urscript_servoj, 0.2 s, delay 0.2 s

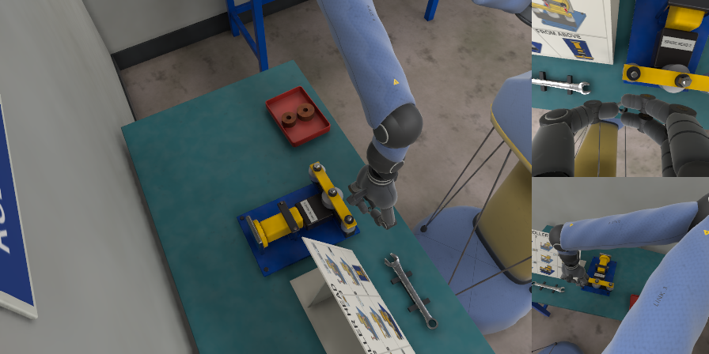R joints 114 24 -119 128 -62 6 -88, 563 -52 142, -1 0 -100, 14 -99 0, 2, tips 0 -14 158, 15 10 161, -15 11 161. Torso joints 751. Base. Camera 909 352 1182, -11 -50 -86, -93 35 -8
servoj([1.9922, 0.4159, -2.0762, 2.2399, -1.0838, 0.1106, -1.5318])
rq_move(251)
set_thumb([0.000, -0.014, 0.158])
set_index([0.015, 0.010, 0.161])
set_middle([-0.015, 0.011, 0.161])
set_torso([0.751])
set_base([0.000, 0.000, 0.0000])

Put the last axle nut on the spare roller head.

servoj([2.0203, 0.4204, -2.1263, 2.1930, -1.0508, 0.1310, -2.2827])
rq_move(255)
set_thumb([0.000, -0.003, 0.152])
set_index([0.015, 0.000, 0.154])
set_middle([-0.015, 0.000, 0.154])
set_torso([0.750])
set_base([0.000, 0.000, 0.0002])
